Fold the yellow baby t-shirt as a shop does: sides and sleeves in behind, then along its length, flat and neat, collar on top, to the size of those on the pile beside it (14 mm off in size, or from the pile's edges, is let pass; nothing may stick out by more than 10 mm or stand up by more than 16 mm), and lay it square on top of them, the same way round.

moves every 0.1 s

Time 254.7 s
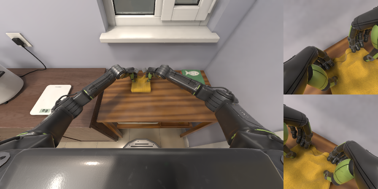C558 R513638371472596504492493599025t515527624i521567625m504567625r487568622l472570609e586589294 L490640371528596503486507401025t515473624i521433625m504433625r488433621l473431610e421597289 E500557

R501481499 L499481498
R500480498501500500500 L499481497500499500500
R500480497 L499482497501499500500
R500483496 L499484496t500499499
R501489495501501500500 L499489495502500500500
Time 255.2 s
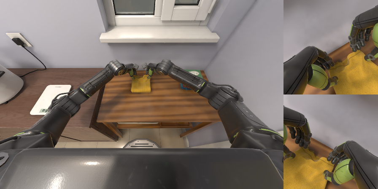C558 R513629371472596505492492599025t515527624i521567625m504567625r487568622l472570609e588586295 L490631370528596504487508401026t515474625i521433625m504433625r488433621l473431610e419595289 E500557

R501494494502501500500 L499494493m500499500e494499498
R500497490503500501500 L499498489503499499500e492502494
R500498486504500501500t500499500 L499498486504499499500t500501500r500499500l500499500
R500499482504501501500 L498499481504500499500
R500499479504501501500i500501500m500501500r500501500l501501500e510506490 L498499479504499499500i500499500
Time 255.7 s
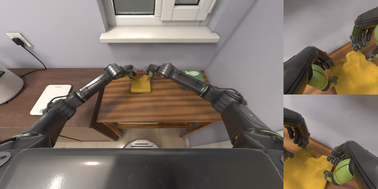C558 R513627365471595511494486599026t515526624i521567625m504567625r487568622l472570609e592588291 L489629364530595510488514402026t515474624i521433625m504432625r488432621l473430610e414597285 E500557

R500500477504500501500e511506489 L498499478504499499500
R500500477504500501500e510507488 L499499477504500499500
R500500477504501501500e508508488 L499499478504500499500
R500500478504501501500 L499500479504499499500
R500500481504500501500 L498501482503499499500
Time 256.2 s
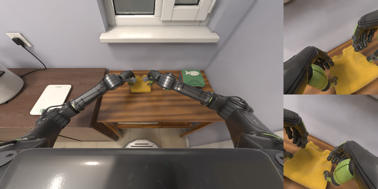C558 R514627353470593519496478598027t515526624i521568625m504568625r487569622l473571609e598592284 L489629353531593518490522403027t515474624i521432625m504432625r488432621l473430610e408601276 E500557

R500501485504500500500 L499501485503499499500
R500505488503501500500 L500504487504499500500
R500508489503501500500 L500508488504499500500
R500510490504501501500 L499510490503499499500
R500512491504501501500 L500510491503499499500
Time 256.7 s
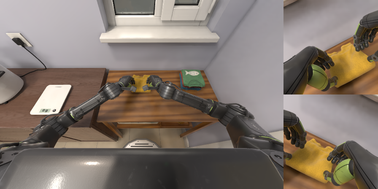C557 R514630347469591526497471596027t515526624i521568625m504568625r487569622l473571609e599597278 L488632347532591525492529404027t515474624i521432625m504432625r488432621l473430610e407605269 E500557

R500512492503501500500 L500510492503500500500
R500510494502501500500 L501509493502500500500
R500505496 L500506495
R500502498 L500501498501500500500
L500499499
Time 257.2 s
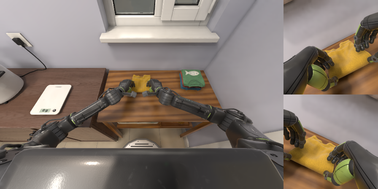C557 R514635345469590530499468595027t515526624i521568625m504568625r487569622l473571609e599600275 L488636344532590528493532405027t515474624i521432625m504432625r488432621l473430610e407608265 E500557

hold
hold
R500500499 L500501499
R500501499 L500502500
R500503499 L500504500
R500504499 L500504499
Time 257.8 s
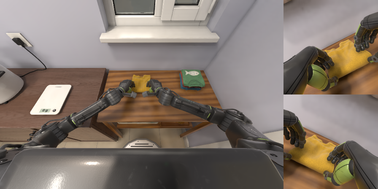C557 R514636345469590530499468595027t515526624i521568625m504568625r487569622l473571609e599601275 L488637344532590528493532406027t515474624i521432625m504432625r488432621l473430610e407608264 E500557

R500505499 L500505499
R500505499 L500505499
R500505499 L500505499
R500505499e500499501 L500504499
R500504499 L501504499
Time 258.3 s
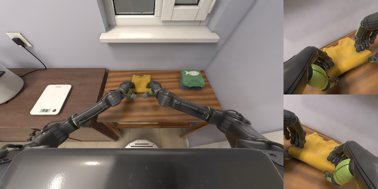C557 R514639345469590530499469595027t515526624i521568625m504568625r487569622l473571609e598602274 L488640344532590528493532406027t515474624i521432625m504432625r488432621l473430610e408609263 E500557

R500502500 L501503499
hold
R500500499 Lm500499500
hold
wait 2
L500500500
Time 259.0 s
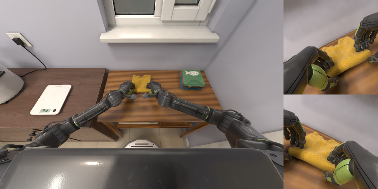C557 R514640345469590530499468595027t515526624i521568625m504568625r487569622l473571609e598602274 L488642344532590528493532406027t515474624i521432625m504431625r488432621l473430610e408610263 E500557

L500501500
hold
Lm500501500
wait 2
L500500499
Rm500501500 L500501499
Lm500500501
Lt500501501
hold
Lt500502501
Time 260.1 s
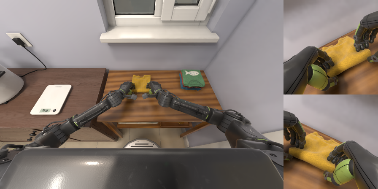C557 R514640345469590530499468595027t515526624i521568625m504569625r487569622l473571609e598602274 L488642344533590528493532406027t515473625i521432625m504432626r488432621l473430610e408610263 E500557

Rr500496500l500496500 Lt500501500i500499500m500502499r500502500l500502500
R500499500502500500500t500504500i500497500m500499500r500495500l500495500 L500501500501499500500t500495499i500501500m500503499r500506500l500506500
R500499501503500500500t500503500m500496500r500498500l500497500 L500500500503499499500t500498500i500504501m500503500r500503500l500503500
R500499501503501501500m500499500r500497500l500497500 L500500500503499499500t500496499i500501500m500501500r500503500l500503499
R499498500504501501500t500502500i500497500m500496500r500499500l500499500 L500499500503499500500t501492498i500503499m500503499r500502500l500502500
R499499500504501500500m500499500r500496500l500497500 L500499501504499500500t501486496i500506498m500505498r500503500l500503500e502502497
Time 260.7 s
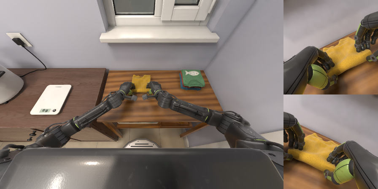C557 R513640346469589534500464593021t515529624i521565625m504566625r487563622l473565609e598603273 L489642345533589532494536407019t515468623i521434625m504434625r488437621l473435609e409611261 E500557

R500499500504501500500t501508498i500495498m500498499l500497500 L500500501505498499500e502503496
R500499501504502501500t501513496i500493498m500497499r500496500l500496500 L500500500504498499500
R500499501505502501500 L500499500504499499500i500503499m500503500r500501500l500501500
R500499501505501500500 L500499501505499499500t500496499r500501500
R500500500504501500500t500505499i499497499m500498500 L500500501504499499500l500501500
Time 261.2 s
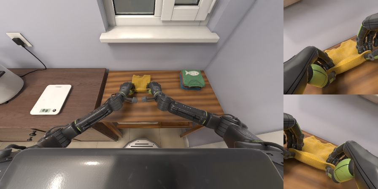C557 R513640347469585542503456590007t516539621i521559624m504563624r487559622l473561609e596606270 L489642346533585540497544410006t516460621i521438624m504438625r488439621l473438609e410613258 E500557

R500499500503501500500i499496499 L501500500503499500500t500495499i500503499r500502500l500501500
R500499500503501500500t500505499r500499500l500499500 L500499500503499500500m500503499l500502500
Ri500495499m500497500r500498500l500498500 Li499504499
Rt500506498m500497499
Ri500494498r500498500l500498500 Lr500501500
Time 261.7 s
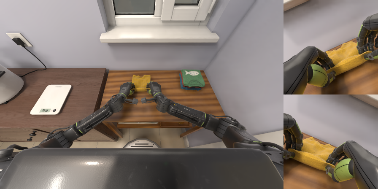C557 R513640348470583546504453588005t516540622i521559624m504561624r487557622l472558609e596607269 L489642347533583544499547412005t516459622i520439624m504439625r488442621l472440609e411614256 E500557

Rm500497499 Lt500495498m500503499
Li500504499
hold
hold
Rt500507498
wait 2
R500496500i500494499r500499500l500499500 L500495500
R500492501 L500492501500500499500
R500489501m500497499 L500490502
R500488501499500500500t500508498i500493498r500499500 L500488502
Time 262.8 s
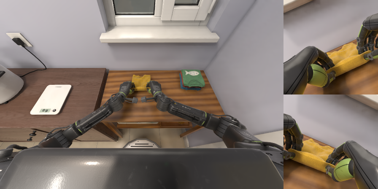C557 R513637348470583546504453588004t516540622i521558625m504560625r487555622l472557609e596606270 L489640347534583544499547412005t516459622i521439624m504439625r488442621l472440609e411614257 E500557

R500488501m500497499 L500487501500501499500
R500487501499501499500m500497499l500499500 L501487501
R500486502t500509497i499492498m500496499r500499500 L500487502500501499500
R500486502l500498500e501493508 L500486502
R500486501i499492497r500499500 L500485502499501499500
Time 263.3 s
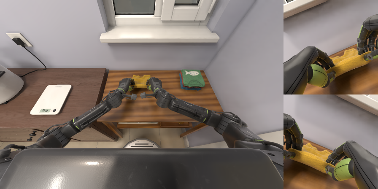C557 R513631349471585545504454589003t516540623i521558626m504559625r487554622l472556609e596604273 L489633348536583543499547412005t516459622i521439624m504439625r488442621l472440609e409612260 E500557

R500485502499500499500t501510497m501496499r500499500 L500485502499501499500
R500485502i500492497r500499500 L500485502
R500484502499500499500 L500484502499501499500
R501485502498500499500m500496498r500499500l500499500 L500484502
R500484503498500499500i499491497m500495498 L500484503499501499500
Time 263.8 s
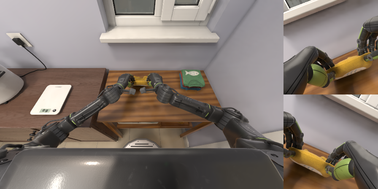C557 R513623351472586543503456590003t516540623i522558625m504559625r487553622l472555609e596600277 L489625350538583541498545411005t516459622i521439624m504439625r488442621l472440609e408609264 E500557

R500485502498500499500 L501483503498501499500
R500484502498500499500t500511496 L500483503498501499500
R500484502498500499500 L500484502e496490512
R500484502498500499500 L500484502499501500500e496490511
R500485501498500499500 L500484501498501500500e497491510
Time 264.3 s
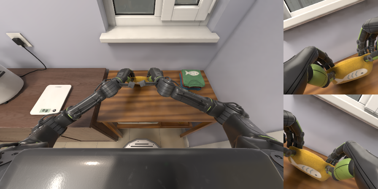C557 R514616352474588539502460592003t516540623i521558626m504558625r487552622l472554609e596597282 L489617352539584538497542409005t516459622i521439624m504439625r488442621l472440609e406604270 E500557

R500484500498500499500 L500484500498501499500
R500485499e499491509 L500484500498501499500
R500485499499500499500 L500484499
R500486498498500499500 L500485498499501500500
R500486496498500499500 L500485497498501500500
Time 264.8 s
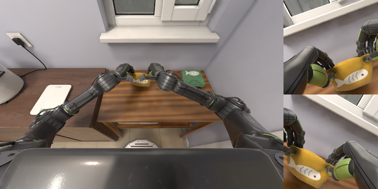C557 R514609352475590537502463593003t516540623i521558626m504558625r487552622l472554609e595593286 L489610352541585535496540408005t516459622i521439624m504439625r488442621l472440609e405600274 E500557

R500486496498500499500 L500485497
R500487496498500499500 L500486496499501500500
R500487496 L500487495499501500500
R500487496499500499500 L500488495498501500500
R500489495498500499500 L501488495
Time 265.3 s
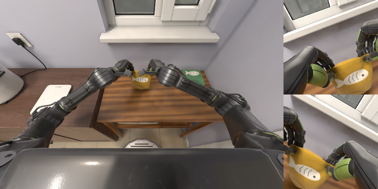C557 R514601350477591533501466594003t516540623i521558626m504558625r487552622l472554609e594590289 L489602350541586531494536407005t516459622i521439624m504439625r488442621l472440609e404597277 E500557

R500490495 L500488495499500500500
R500490495499500499500 L500490495
R500491495 L500491496499501500500
R500494497 L501494497
hold
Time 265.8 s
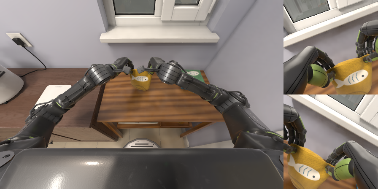C557 R514597348478592532501468595003t516540623i521558626m504558625r487552622l472554609e594588291 L489598348541586529493535407005t516459622i521439624m504439625r488442621l472440609e404595279 E500557

R500499499 L500499499
hold
hold
hold
hold
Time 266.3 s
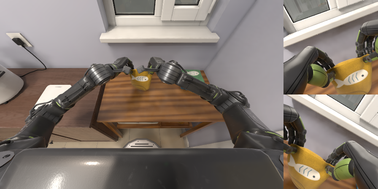C558 R514597348478592532501468595003t516540623i521558626m504558625r487552622l472554609e594588290 L489598348541586529493535407005t516459622i521439624m504439625r488442621l472440609e404595279 E500557

hold
hold
hold
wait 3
Re496504500
Re488518494
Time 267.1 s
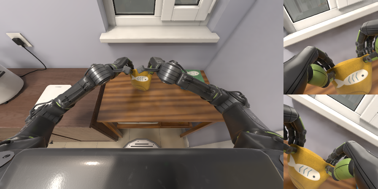C558 R514597348478592532501468595003t516540623i521558626m504558625r487552622l472554609e593588290 L489598348541586529493535407005t516459622i521439624m504439625r488442621l472440609e404595279 E500557

R499499499e478532487
R499499499499500500500e467546480
Re468539481
Re469531482
R500500498e465529481
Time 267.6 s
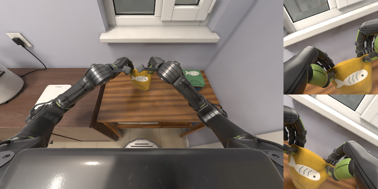C557 R513597348478593531501468595003t516540623i521558626m504558625r487552622l472554609e579606282 L489598348541586529493535406005t516459622i521439624m504439625r488442621l472440609e404595279 E500557

Re463525481
Re460522480
Re460518481
Re474510488
hold
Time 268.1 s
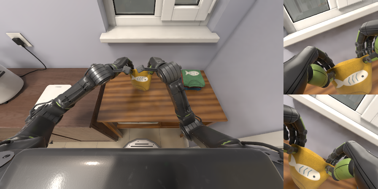C557 R514597348478593531501468595003t516540623i521558626m504558625r487552622l472554609e560616273 L489598348541586529493535406005t516459622i521439624m504439625r488442621l472440609e404595279 E500557

hold
hold
hold
hold
hold
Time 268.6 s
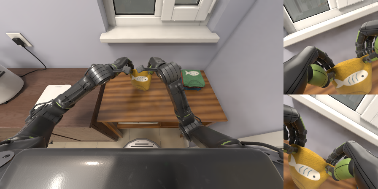C557 R514597348479592531501468595003t516540623i521558626m504558625r487552622l472554609e560616273 L489598348541586529493535407005t516459622i521439624m504439625r488442621l472440609e404595279 E500557

hold
hold
hold
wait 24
B501499498
B504496487
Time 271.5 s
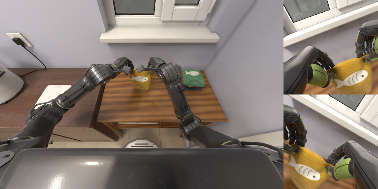C557 R514597348479592531501468595003t516540623i521558626m504558625r487552622l472554609e560616273 L489598348541586529493535407005t516459622i521439624m504439625r488442621l472440609e404595279 E500557

B510490469
B515484453
B518480443
B518479441
Li500504499l500501500 B517481446
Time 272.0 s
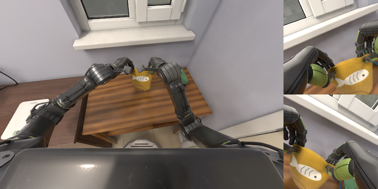C558 R514598348478593531501468595003t516540623i521558626m504558625r487552622l472554609e560616272 L489598348541586529493535406005t516459622i521439624m504439624r488442621l472440609e404595279 E500557

B513485458
B507492475
hold
Li500504499
hold
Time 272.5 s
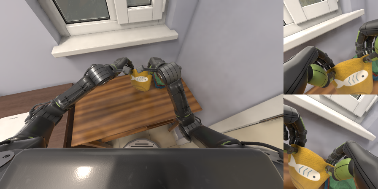C557 R513597347478592532501468595003t515540623i521558626m504558625r487552622l472554609e560616272 L489598348541586529493535407005t516459622i521439624m504439624r488442621l472441609e403595279 E500557

Lt500494498
Lm500503499
hold
Lr500501500
Li500505499
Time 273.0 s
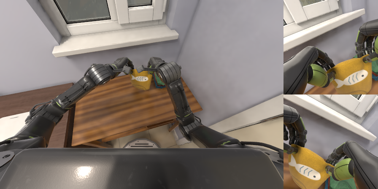C558 R514597348478592531501468595003t515540623i521558626m504558625r487552622l472554609e560616272 L489598348541586529493535406005t516459622i521439624m504440624r488442621l472441609e404595279 E500557

hold
hold
Lt500493498
Ll500501500
hold
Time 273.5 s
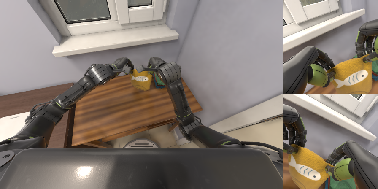C557 R514597348479592531501468595003t515540623i521558626m504558625r487552622l472554609e560616273 L489598348541586529493535406005t516459622i521440625m504440624r488443621l472441609e404595279 E500557

Lm501504499r500501500
hold
Li500505498
hold
hold
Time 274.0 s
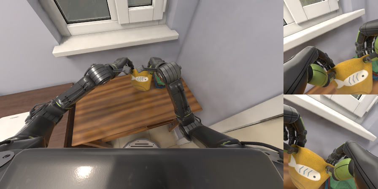C557 R514597348479592531501468595003t515540623i521558626m504558625r487552622l472554609e560616273 L489598348541586529493535406004t516459622i521440624m505440625r488444621l472442609e404595279 E500557

hold
hold
hold
hold
hold
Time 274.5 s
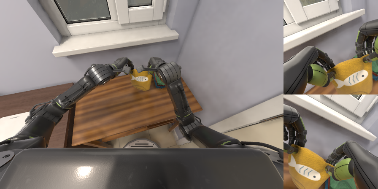C557 R514597348479592531501468595003t515540623i521558626m504558625r487552622l472554609e560616273 L489598348541586529493535406004t516459622i521440624m505440625r488444621l472442609e404595279 E500557

hold
hold
hold
hold
hold
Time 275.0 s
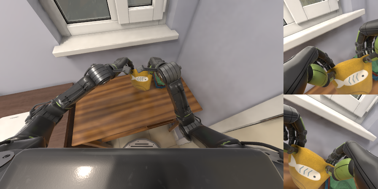C557 R514597348479592531501468595003t515540623i521558626m504558625r487552622l472554609e560616273 L489598348541586529493535406004t516459622i521440624m505440625r488444621l472442609e404595279 E500557

hold
hold
hold
Re494502498
Re484504494
Re478505491
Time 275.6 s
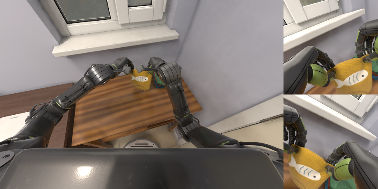C557 R514597348478593531501468595003t515540623i521558626m504558625r487552622l472554609e557617271 L489598348541586529493535406004t516459622i521440624m505440625r488444621l472442609e404595279 E500557

hold
hold
hold
hold
R503498498 L503499498
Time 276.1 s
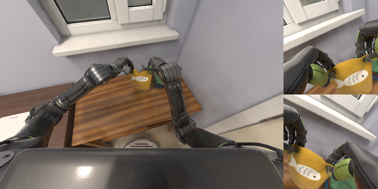C557 R514597348479592531501468595003t515540623i521558626m504558625r487552622l472554609e554618270 L489598348541586529493535407004t516459622i521440624m505440625r488444621l472442609e404595279 E500557

R505498498e508499501 L505498497
R508499497500499500500e515499502 L508498496500499500500
R511498496500498500500e518499502 L511498495500498500500
R514498496500498500500e523498503 L514498494500498500500
R516498496500498500500e529496503 L516498493501498500500
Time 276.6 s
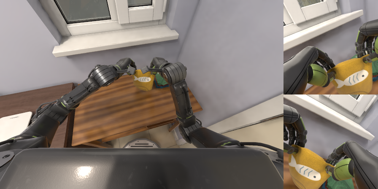C557 R517597347478593531499468595003t515540623i521558626m504558625r487552622l472554609e562617271 L492598347541586530495535406004t516459622i521440624m505440625r488444621l472442609e408597281 E500557

R518498495500498499500e533494502 L517498492500498500500
R520498495500498499500e533493501 L519498492500497499500
R521498495500498500500e529496497 L521498492500497499500
R522498495500497500500 L522499492500497500500
R523498495500497500500 L522498492500497500500
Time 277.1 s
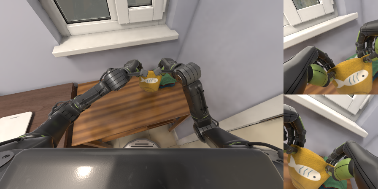C557 R528596344478593530494468594003t515540623i521558626m504558625r487552622l472554609e578615270 L504597343540586532500535406004t516459622i521440624m505440625r488444621l472442609e419601284 E500557

R524499495500497499500 L523498492500497500500
R524499495500497499500 L524498493500497500500
R525498496500497499500 L525499493500497499500
R525499497500497500500 L525499494500497499500
R525499498500497500500 L524499494501497500500
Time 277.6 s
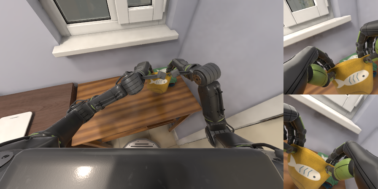C557 R540596343478593529489468594003t516540623i521558626m504558625r487552622l472554609e589613264 L515597340539585534506535406004t516459622i521440624m505440625r488444621l472442609e434604288 E500557

R525500498500498499500 L524499495501497500500e526499505
R524499498500498499500 L524499495500497499500e525498505
R523499498500498499500 L523499496500497499500
R522499499500498499500 L522500496500497500500
R520500499500498499500 L520500496500498500500
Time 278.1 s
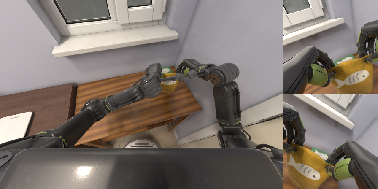C557 R554596342477593528484468593003t516540623i521558626m504558625r487552622l472554609e598610258 L529597338537585537511535407004t516459622i521440624m505440625r488444621l472442609e448603289 E500557

R519500499500498500500 L518500497500498499500
R517499499500498500500 L517499498500498499500e515492506
R515499499500498499500 L516499497500498499500e511487511
R512499500 L513499498e509488510
R510499500500499500500 L510499499500499500500e508491507
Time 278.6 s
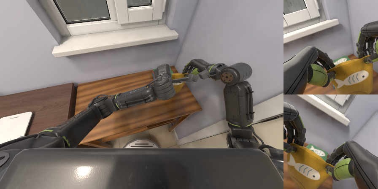C557 R564597342477594527480468593003t516540623i521558626m504558625r487552622l472554609e603608254 L539597337537585538515535408004t516459622i521440624m505440625r488444621l472442609e456599293 E500557

R507499499500499500500 L507498499e506492506
R505499499 L504498498e504493505
L501499499e502496503
L500499499e501498501
R499499499 L499499499e501499500
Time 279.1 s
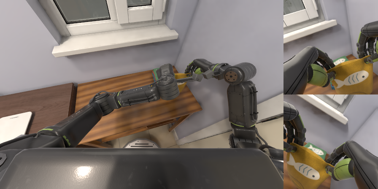C557 R567597342477594527479468593003t516540623i521558626m504558625r487552622l472554609e604607253 L542597337536585538516535408004t516459622i521440624m505440625r488444621l472442609e457596295 E500557

Le501499500
hold
hold
L498498499
hold
